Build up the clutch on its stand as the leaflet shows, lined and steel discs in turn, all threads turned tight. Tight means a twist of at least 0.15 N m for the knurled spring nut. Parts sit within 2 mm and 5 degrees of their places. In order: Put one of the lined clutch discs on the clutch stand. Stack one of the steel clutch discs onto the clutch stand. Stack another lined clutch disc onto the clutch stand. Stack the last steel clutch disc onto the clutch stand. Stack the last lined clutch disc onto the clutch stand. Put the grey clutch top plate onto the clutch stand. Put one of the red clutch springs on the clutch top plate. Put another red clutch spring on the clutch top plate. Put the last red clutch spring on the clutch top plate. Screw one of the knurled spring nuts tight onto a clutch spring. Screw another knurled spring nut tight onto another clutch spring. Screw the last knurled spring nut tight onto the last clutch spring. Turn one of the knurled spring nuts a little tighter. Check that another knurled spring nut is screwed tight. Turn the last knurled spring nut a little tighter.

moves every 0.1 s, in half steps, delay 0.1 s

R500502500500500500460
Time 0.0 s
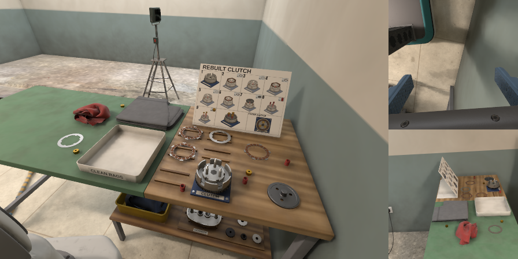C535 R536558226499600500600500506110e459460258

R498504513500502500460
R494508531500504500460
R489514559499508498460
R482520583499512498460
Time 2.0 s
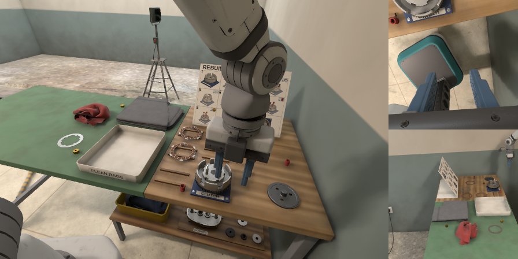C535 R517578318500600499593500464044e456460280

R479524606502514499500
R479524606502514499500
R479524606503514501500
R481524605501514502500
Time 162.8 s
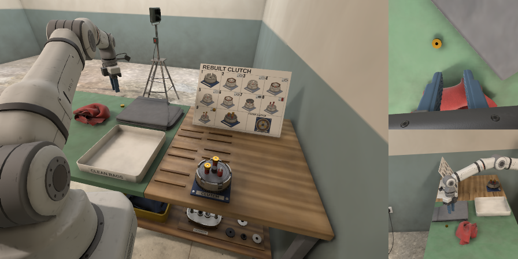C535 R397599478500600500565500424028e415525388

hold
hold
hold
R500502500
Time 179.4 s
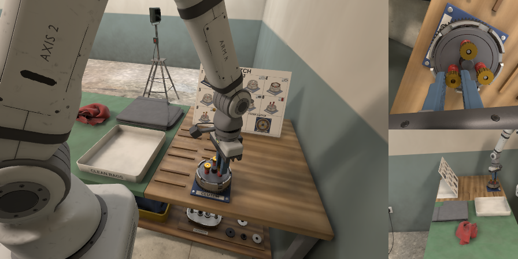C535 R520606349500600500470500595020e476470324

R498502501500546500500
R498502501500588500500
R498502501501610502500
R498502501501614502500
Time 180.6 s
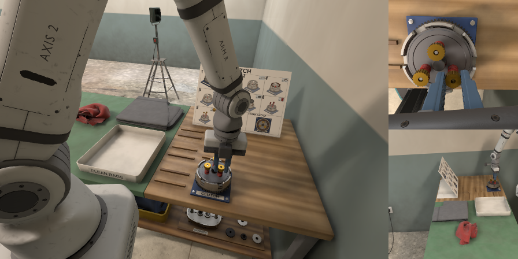C535 R520606348500600500597500477020e476470324

R502502503502614499500
R502502503502614499500
R502502503502614499500
R502502503502616499500
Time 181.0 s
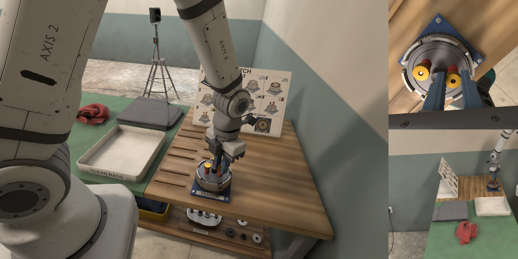C535 R519606348500600499549500413020e476470324

R504502503502616499500
R504502503502614499500
R503502501502614499500
R503502501502614499500
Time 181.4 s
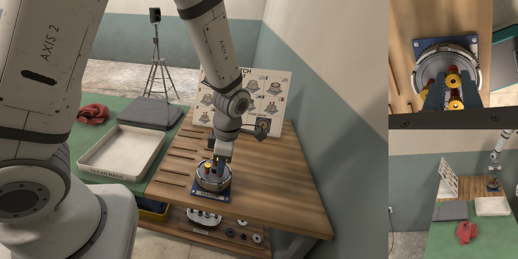C535 R519606349499600499467499405020e476470324

R503502501502614499500
R503502501502614499500
R503502501502614499500
R502502499502614499500
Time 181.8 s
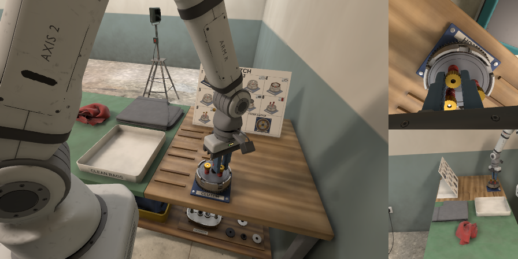C535 R520606349499600500408499461020e476470324

R502502499502614499500
R502502499500614500500
R500502500500612500500
R500502500500604500500
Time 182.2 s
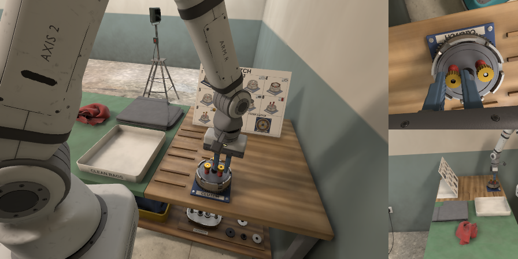C535 R520606349500600500410500543020e476470324

R500502500500566500500
R500502500500526500500
hold
hold
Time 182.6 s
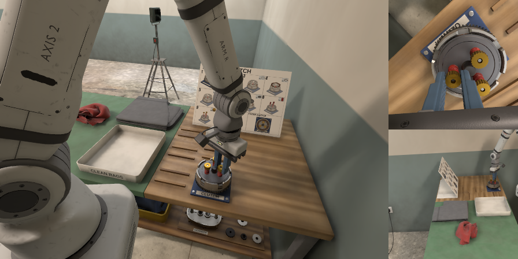C535 R520606349500600500434500575020e476470324

R500502500500500500510
R500502500500500500507
hold
hold
R500502500500492500500
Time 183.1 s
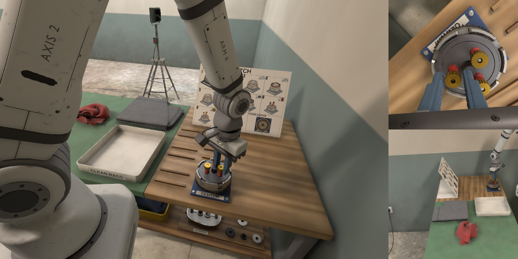C535 R520606349500600500434500575027e476470324

R500502500500452500500
R500502500500412500500
R500502500500392500500
R500502500499388498500
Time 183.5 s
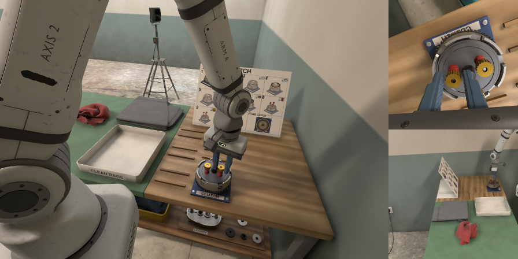C535 R520606349500600500408500540027e476470324

R500504500499386498500
R498502501500386500500
R500502500500386500500
R500502500500388500500
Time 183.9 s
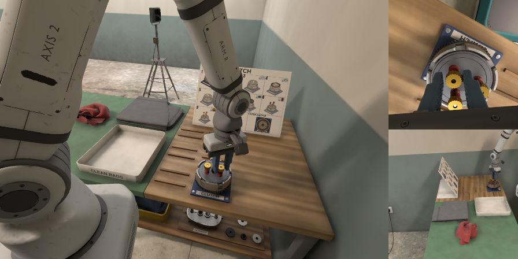C535 R520606349500600500409500459027e476470324

R499502498500388500500
R500502500500386500500
R500502500499386498500
R500502500499386498500
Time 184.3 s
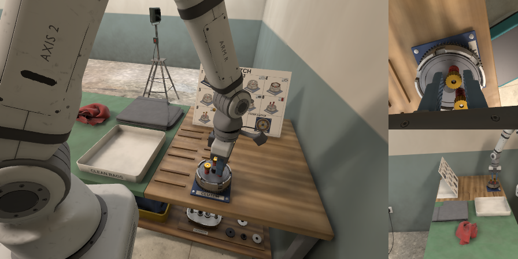C535 R520606349500600501470501405027e476470324

R500502500497386499500
R500502500498388501500
R500502500500388500500
R500502500500386500500
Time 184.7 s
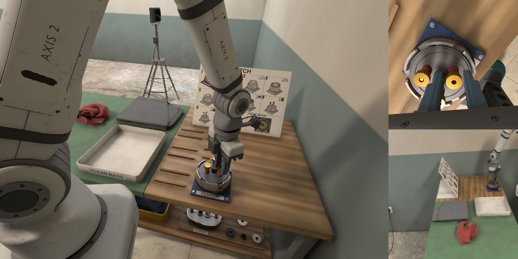C535 R520606349500600500550500414027e476470324

R500502500500386500500
R500504500500388500500
R500504500499388498500
R500502500499386498500
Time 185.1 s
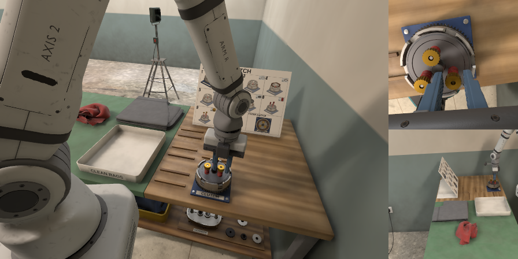C535 R520606349500600500598501479027e476470324

R500500500500386500500
R500502500500388500500
R500502500499388498500
R500502500499386498500
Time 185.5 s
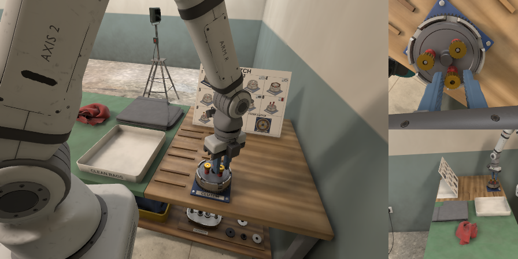C535 R520606349500600500581500559027e476470324

R500502500500386500500
R500502500500388500500
R500502500500388500500
R500502500499394498500
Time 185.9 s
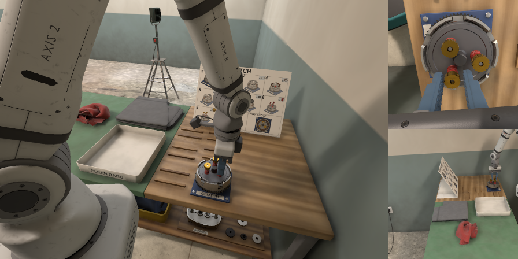C535 R520606349500600500510500599027e476470324

R500502500500432500500
R500502500500474500500
hold
hold
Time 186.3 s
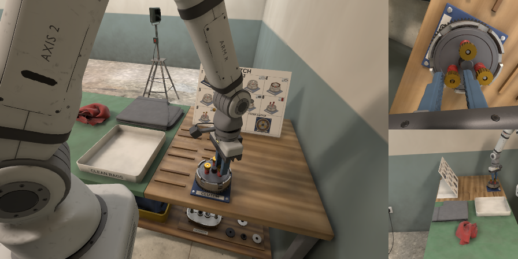C535 R520606349500600500469500595027e476470324

R499502498500502500474
hold
R500502500
hold
R501502502500508500500
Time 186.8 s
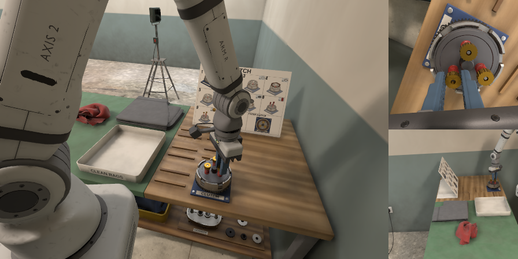C535 R520606348500600500470500595020e476470324

R501502502500546500500
R501502502500588500500
R501502502500610500500
R501502502500614500500
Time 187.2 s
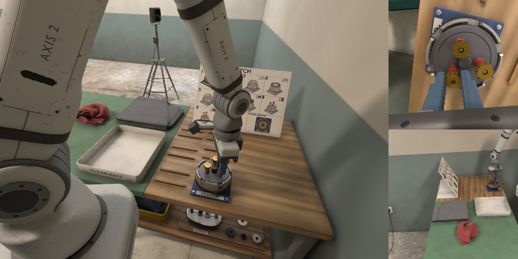C535 R520606348500600500502500600020e476470324

R501502502501614502500
R501502502503614501500
R501502502502614499500
R501502502500614500500
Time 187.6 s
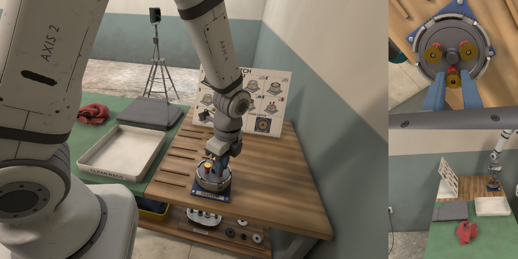C535 R520606348500600500576500565020e476470324

R501502502500614500500
R501502502502614499500
R501502502502612499500
R501502502502612499500
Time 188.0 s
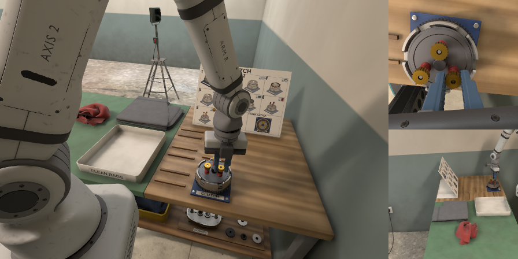C535 R520606348500600500599500487020e476470324

R501502502502614499500
R501502502502614499500
R501502502502614499500
R501502502502614499500
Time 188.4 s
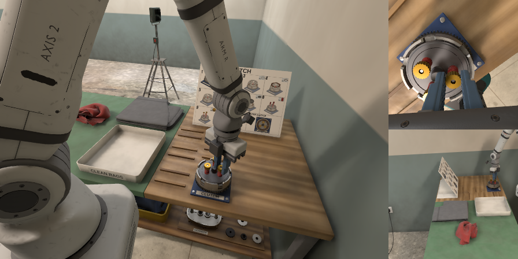C535 R520606348500600500557500418020e476470324

R501502502503612501500
R501502502503612501500
R501502502502614499500
R501502502502614499500
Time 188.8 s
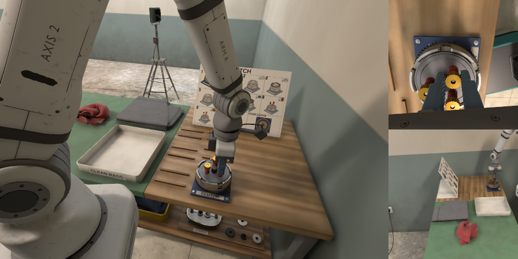C535 R520606348500600500477500403020e476470324

R501502502502614499500
R501502502502614499500
R501502502502614499500
R501502502502612499500
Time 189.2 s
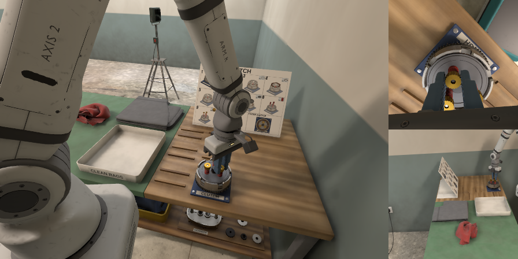C535 R520606348500600500412499452020e476470324

R501502502502612499500
R501502502502614499500
R501502502502614499500
R501502502502606499500
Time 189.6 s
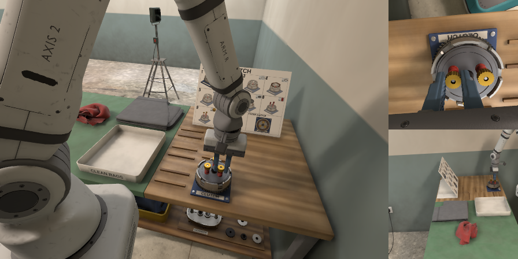C535 R520606348499600500406500533020e476470324

R501502502502568499500
hold
hold
hold
